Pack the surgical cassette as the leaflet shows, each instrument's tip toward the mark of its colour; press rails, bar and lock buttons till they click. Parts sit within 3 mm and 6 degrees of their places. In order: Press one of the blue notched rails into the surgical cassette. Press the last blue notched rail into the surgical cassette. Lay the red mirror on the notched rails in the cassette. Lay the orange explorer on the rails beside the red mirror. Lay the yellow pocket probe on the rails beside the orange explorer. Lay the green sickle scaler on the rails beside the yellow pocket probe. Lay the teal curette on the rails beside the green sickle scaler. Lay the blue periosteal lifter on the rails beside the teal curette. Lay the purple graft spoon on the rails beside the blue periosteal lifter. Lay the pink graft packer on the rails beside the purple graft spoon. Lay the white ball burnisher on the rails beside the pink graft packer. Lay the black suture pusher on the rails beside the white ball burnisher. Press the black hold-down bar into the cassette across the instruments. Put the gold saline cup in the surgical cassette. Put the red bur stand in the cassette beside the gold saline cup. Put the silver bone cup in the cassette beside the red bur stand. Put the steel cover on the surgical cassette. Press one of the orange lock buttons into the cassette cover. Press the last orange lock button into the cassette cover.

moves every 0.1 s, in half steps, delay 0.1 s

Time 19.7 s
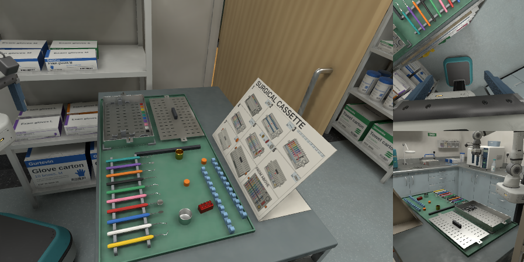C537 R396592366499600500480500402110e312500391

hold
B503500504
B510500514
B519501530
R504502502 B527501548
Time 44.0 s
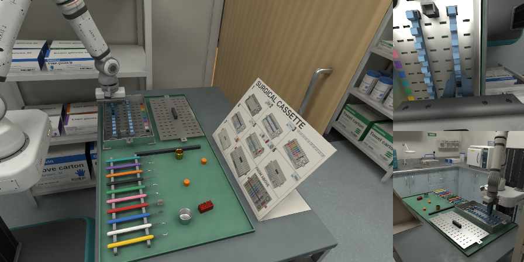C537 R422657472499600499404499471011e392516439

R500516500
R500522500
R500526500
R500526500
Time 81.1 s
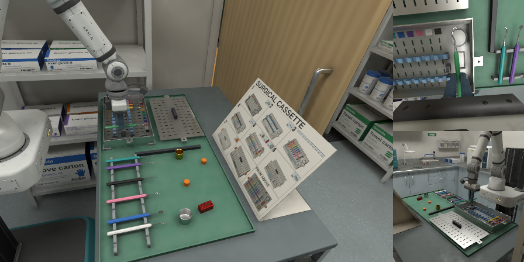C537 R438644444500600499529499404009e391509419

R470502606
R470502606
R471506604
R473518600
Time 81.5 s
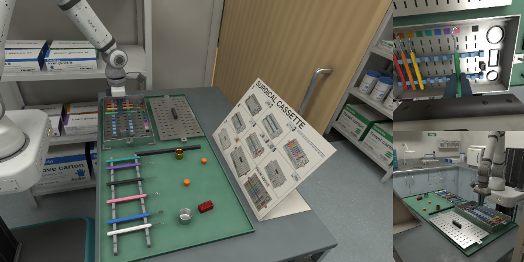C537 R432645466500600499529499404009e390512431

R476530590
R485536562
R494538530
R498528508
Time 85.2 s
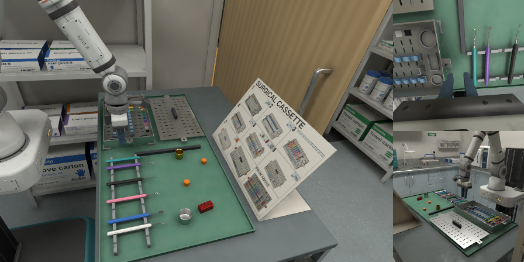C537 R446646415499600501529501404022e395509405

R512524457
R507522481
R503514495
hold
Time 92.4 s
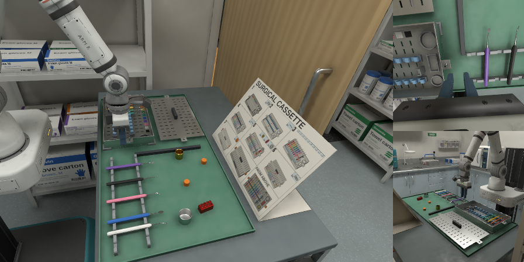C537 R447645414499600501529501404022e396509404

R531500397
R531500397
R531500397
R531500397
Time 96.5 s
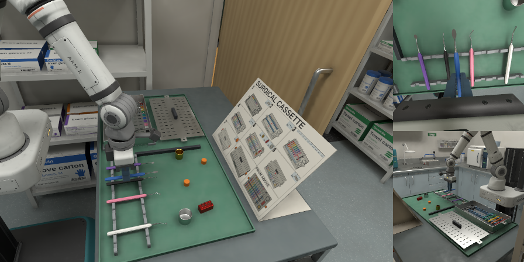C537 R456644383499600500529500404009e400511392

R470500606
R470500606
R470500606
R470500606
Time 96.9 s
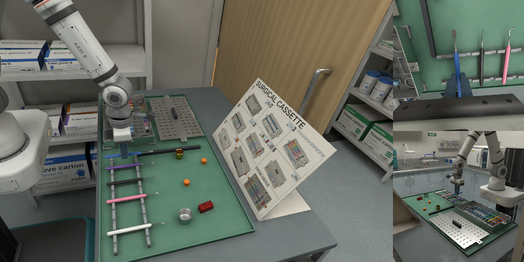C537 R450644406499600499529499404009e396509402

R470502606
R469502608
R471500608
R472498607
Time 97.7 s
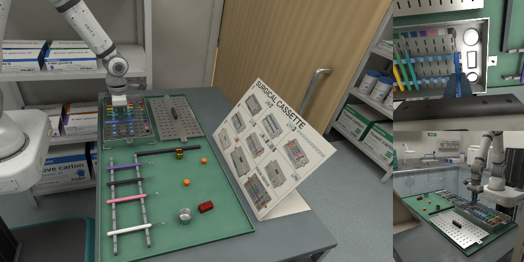C537 R436644452500600499529499404009e391510422

R472518602
R475528592
R485536562
R494538530
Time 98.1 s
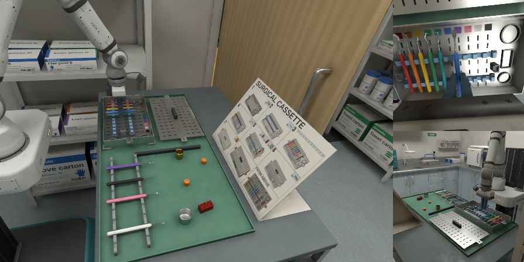C537 R431650470499600499529499404009e392514434

R499530511
R498518504
hold
hold
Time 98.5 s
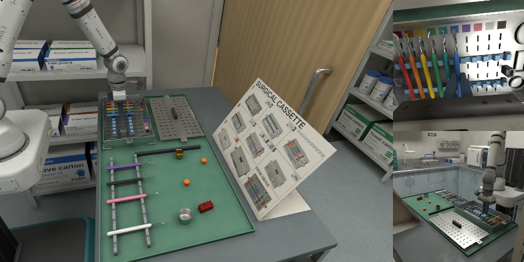C537 R430654472499600499529500404009e395516437

hold
R503508499
R503516499
R500518500
R499514502
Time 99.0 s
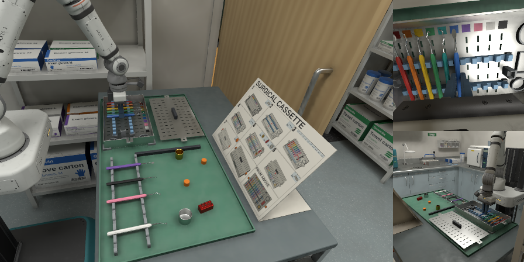C537 R431656471499600499529500404009e396518438

R500508500
R500502500500500500510
R500502500500500500505
hold
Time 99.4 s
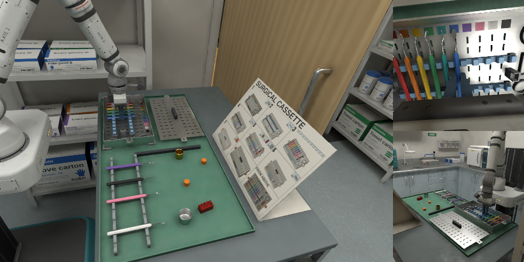C537 R431658472499600499529500404009e397518439

hold
hold
hold
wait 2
R500488500
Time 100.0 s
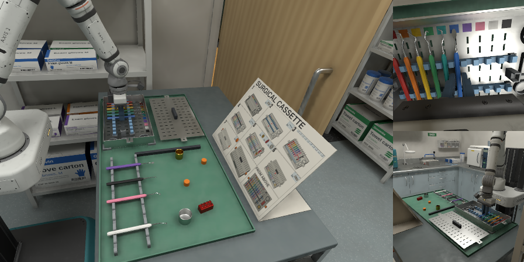C537 R431658472499600499529500404014e397518439

R501472498
R503452490
R505438476500500500508
R515450443
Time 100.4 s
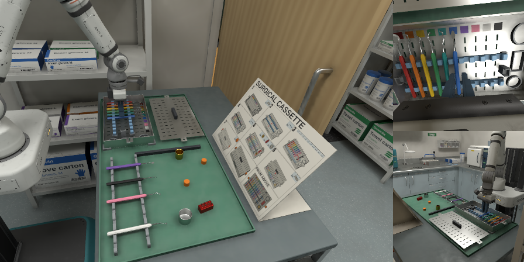C537 R431649469499600500529500404014e392513432

R523472413
R527488400
R528494398
R526500397
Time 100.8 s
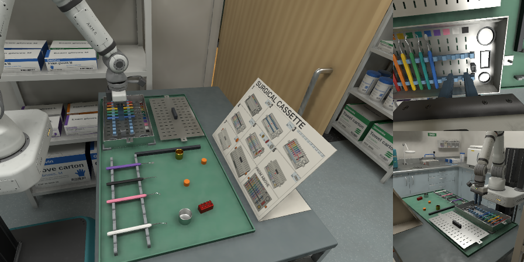C537 R437645449499600500529500404022e391509420

R527502395
R529500396
R528500398
R528502398
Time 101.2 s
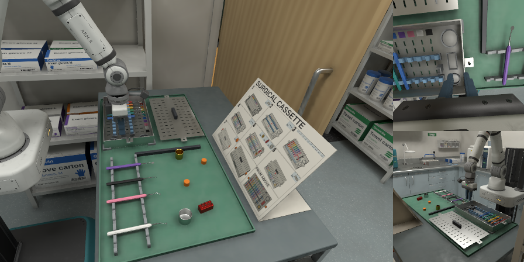C537 R442644430499600501529501404022e393508413

R527502395
R527506400
R525510408
R519518434
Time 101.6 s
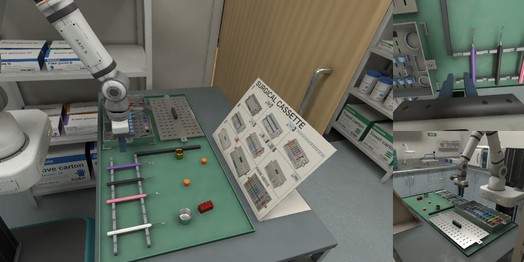C537 R449646406499600501529501404022e397509401

R510524461
R503520484
R502514496
hold
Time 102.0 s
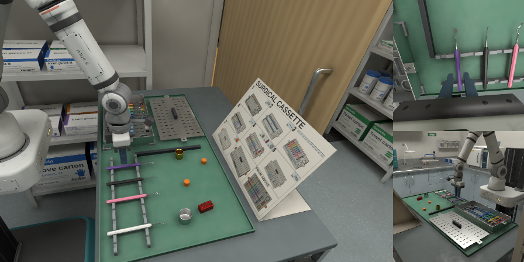C537 R450650401499600500529501404022e401511399

R500502500
hold
hold
R500516500
R500532500
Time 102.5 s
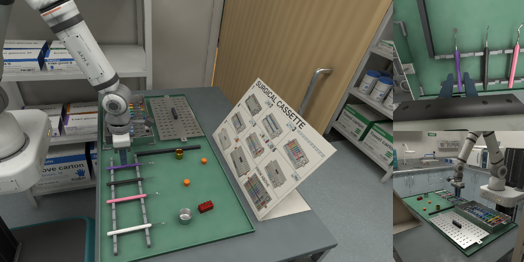C537 R450651401499600500529500404022e403512399

R500536500
R500530500
R500518500
hold
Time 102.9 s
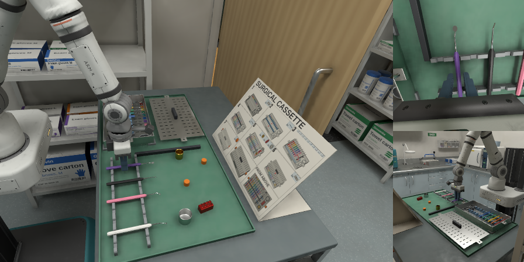C537 R450658401499600500529500404022e408515400

R500500500
R500500500500500500479
R500500500
hold
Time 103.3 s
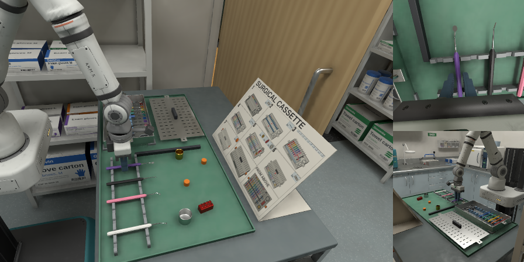C537 R450658401499600500529500404015e409515400

hold
hold
hold
R500488500
R499474502
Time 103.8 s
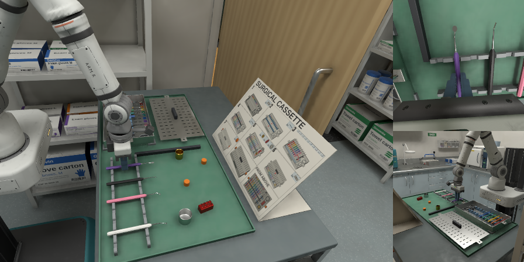C537 R450658401499600500529500404009e409515400

R496456513
R492444530
R485450557
R478466581
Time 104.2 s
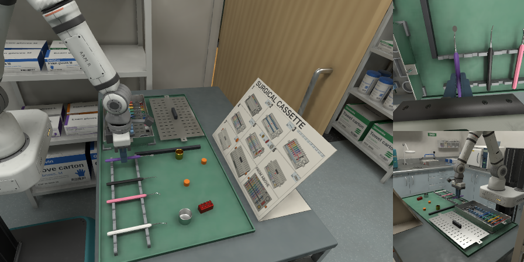C537 R449648405500600500529500404009e398510403

R476482595
R474492599
R472496598
R472500598
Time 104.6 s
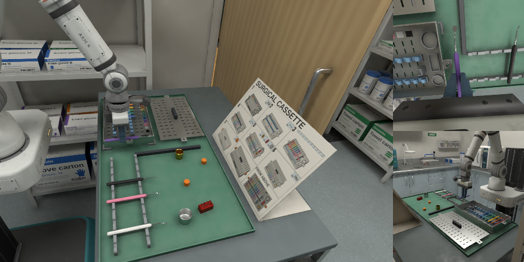C537 R443644426499600499529499404009e393508411

R474500599
R476502599
R474504599
R473510596
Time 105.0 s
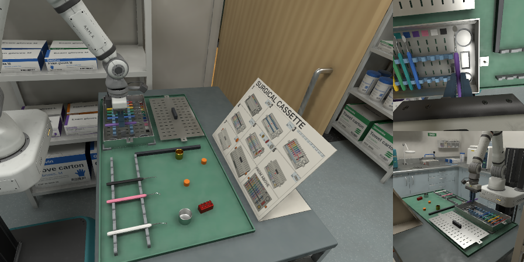C537 R438644444499600499529499404009e391509418

R476522589
R480532577
R489536550
R496536522
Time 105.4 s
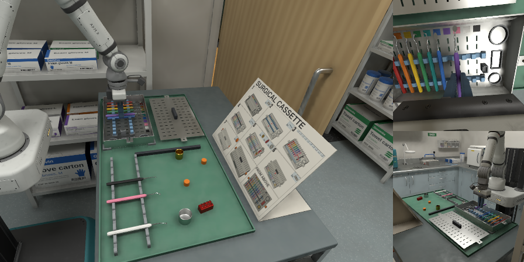C537 R433648463499600499529499404009e393512429

R498526504
R500514500
R500506500
hold
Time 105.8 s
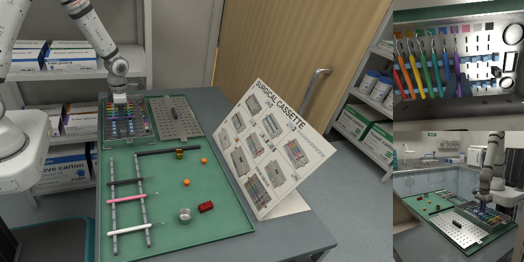C537 R432654466499600499529500404009e396516434

hold
hold
R500506500
R500514500
R500518500
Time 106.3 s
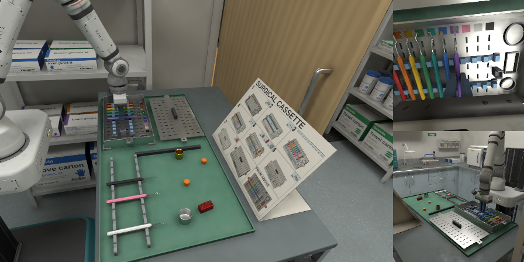C537 R433655466499600499529500404009e397516434

R498516499
R498508499
R500502500500500500510
R500502500500500500505
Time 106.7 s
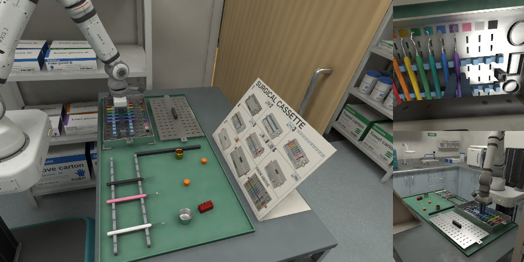C537 R432658466499600499529500404009e398517435

hold
hold
hold
hold
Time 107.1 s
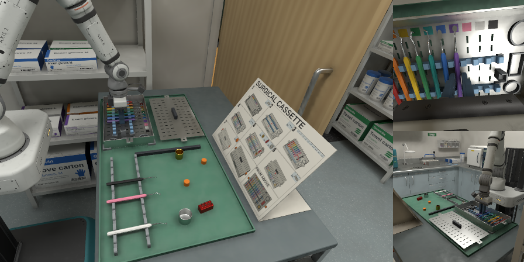C537 R432658466499600499529500404014e398518436

R500486500
R501470498
R500446491
R503432479500500500508
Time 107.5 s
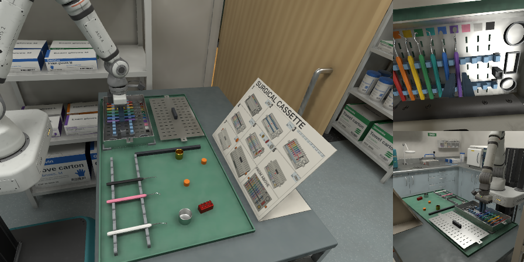C537 R433652465499600499529500404014e394514432

R514446444
R526474410
R530492394
R531498392
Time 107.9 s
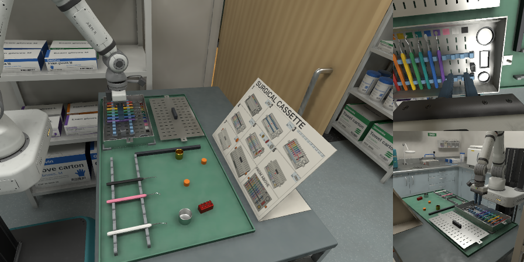C537 R437644449499600500529500404022e391509420

R529500392
R530500390
R531500391
R531500392
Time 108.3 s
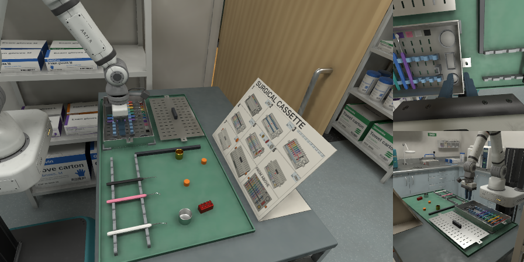C537 R444644425499600501529501404022e393508410

R531502392
R531502392
R531500391
R531500391
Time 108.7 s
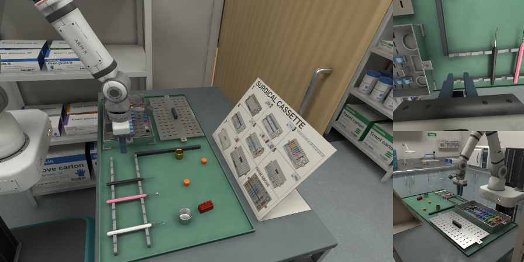C537 R450644402499600501529501404022e396509400

R530502390
R531502392
R530506394
R528514402
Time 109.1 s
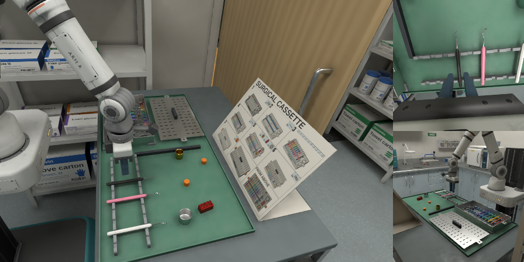C537 R457644379499600501529501404022e401511389

R520522427
R512526457
R507522481
R503516495
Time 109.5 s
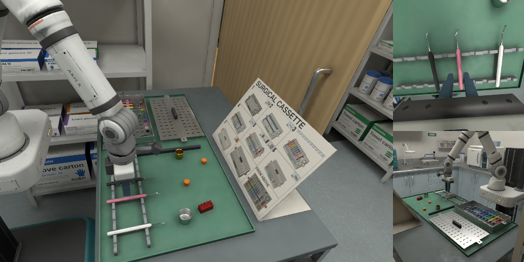C537 R460649369499600501529501404022e406515384

hold
R500502500500500500500
hold
hold
